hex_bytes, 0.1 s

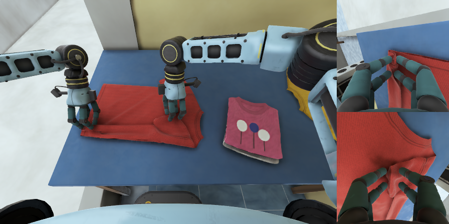R 19 446 290, 0 95 -33, 29 -31 -91, 24, tips 18 -20 131, 19 20 131, -19 20 131, -19 -20 131. L -281 445 244, -1 84 -55, 7 55 83, 6, tips 19 13 129, 19 -9 129, -19 -10 129, -19 10 129. Base. Head 0 56. Camera 478, 0 83 56, 100 0 0

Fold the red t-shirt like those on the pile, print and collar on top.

8077ED7BE83C81282DC7480080080080080080080080080080080080080280D7C07A8804800E9A8008008008008008008007F3805800800800800800800800800
